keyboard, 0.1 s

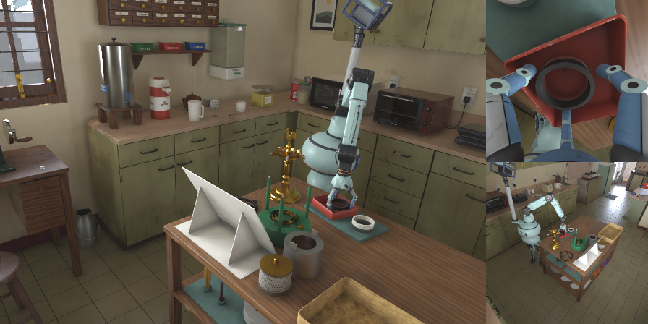R 483 797 1489, 0 100 1, -91 -1 42, 103, tips 0 -60 146, 51 29 147, -51 29 147. Base. Camera 846, 2 38 93, 100 -5 0

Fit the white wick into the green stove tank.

> r3
